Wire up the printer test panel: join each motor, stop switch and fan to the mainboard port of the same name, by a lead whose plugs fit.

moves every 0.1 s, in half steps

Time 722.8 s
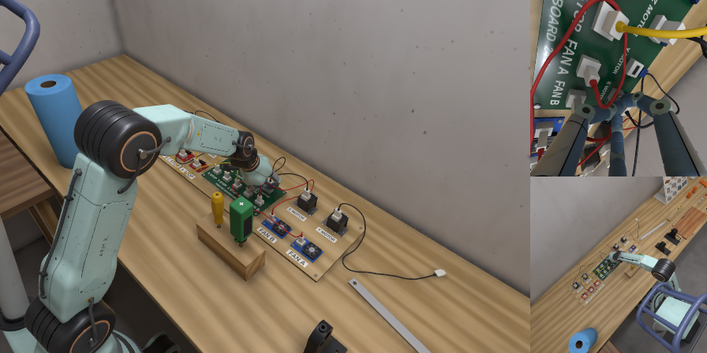C544 R510696443536587533561451562004t500500643i514505645m486505645e445593364

R500506496509500491500
R500504500499500503500
R504504505486500513500
R503506501495500503500
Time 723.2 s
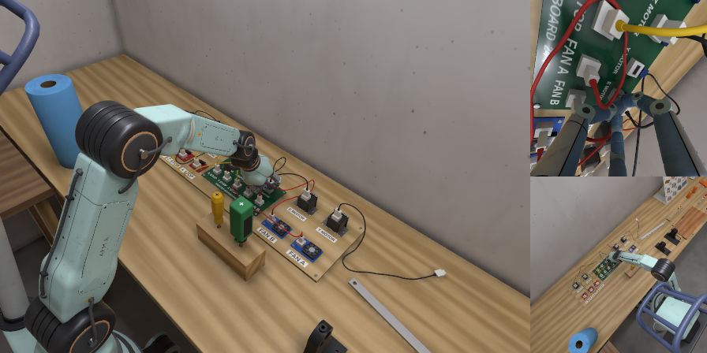C544 R511696443535588532562453563004t500500643i514505645m486505645e446593364

R498508496510500489500
R498506496507500492500
R501504502497500503500
R502504504494500507500
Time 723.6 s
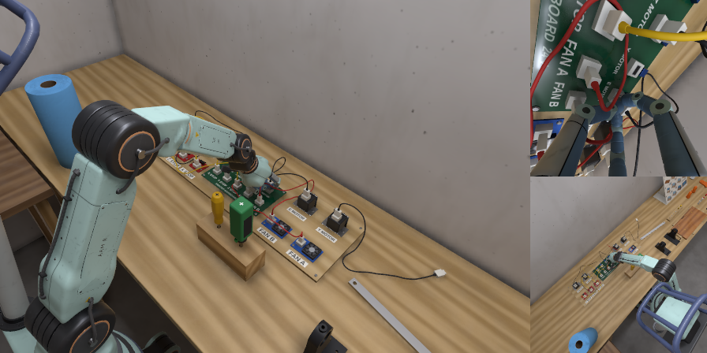C544 R510696443537586534560449562004t500500642i514505645m486505645e445592363

hold
hold
hold
R499508498503500497500
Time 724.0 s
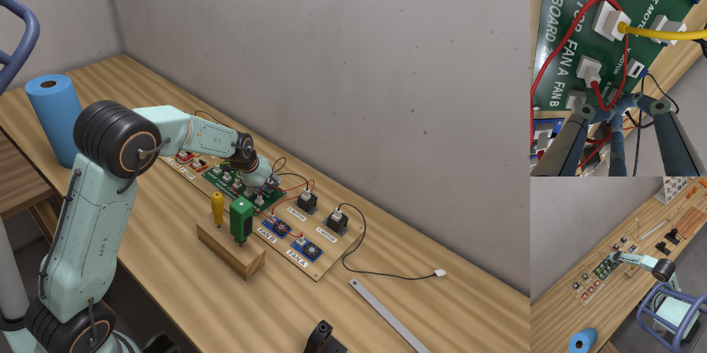C544 R510696443537586534560450562004t500500642i514505645m486505645e445592363

R498510496510500489500
R499510498506500495500
R503506503490500511500
R507506506483500517500
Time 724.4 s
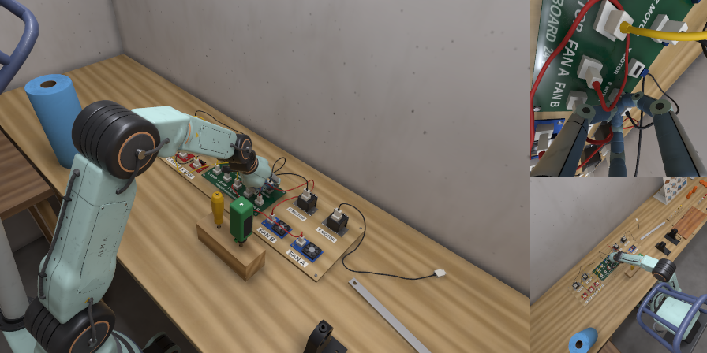C544 R510696443536587533561451562004t500500642i514505645m486505645e445592363

hold
R501508502495500504500
hold
hold
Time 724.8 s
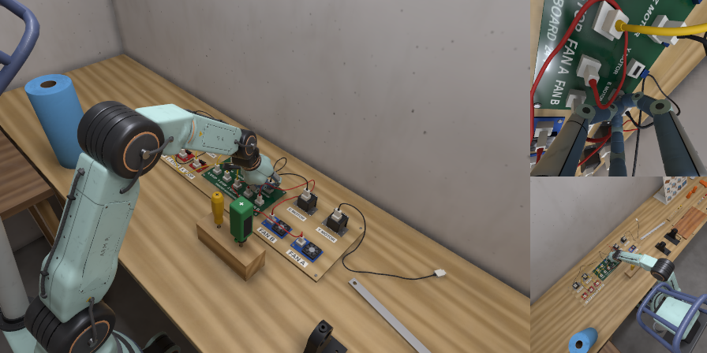C544 R511696443534589531562454564004t500500642i514505645m486505645e446593364

R500508500500500500500
hold
hold
R499510498505500496500
